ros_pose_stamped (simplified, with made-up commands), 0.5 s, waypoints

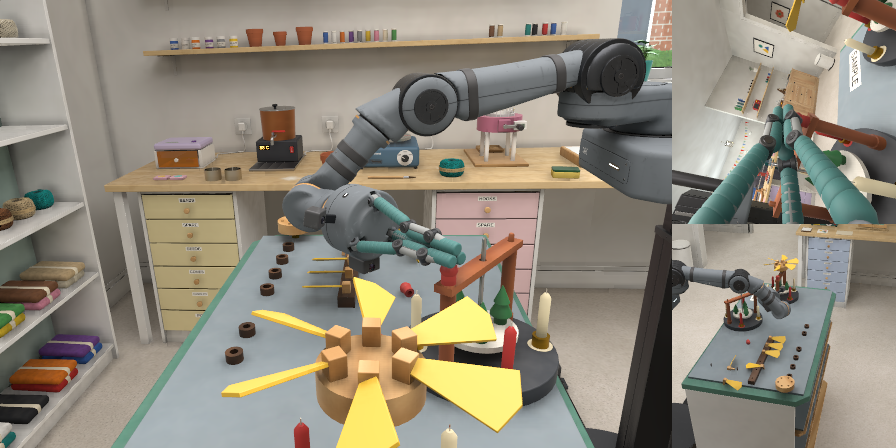R 455 407 1023, -67 75 2, 64 59 -49, 2. Base. Camera 526 959 1256, 11 -94 -33, -99 -10 -4
pose: {position: {x: 0.4546, y: 0.4067, z: 1.0234}, orientation: {x: -0.441, y: -0.546, z: -0.115, w: 0.704}}
gripper: {position: 0.0018}
base: {forward: 0.0000, left: 0.0000, turn_left: 0.000}

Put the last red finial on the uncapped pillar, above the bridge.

pose: {position: {x: 0.4541, y: 0.4072, z: 1.0405}, orientation: {x: -0.442, y: -0.550, z: -0.112, w: 0.700}}
gripper: {position: 0.0001}
base: {forward: 0.0000, left: 0.0005, turn_left: 0.000}
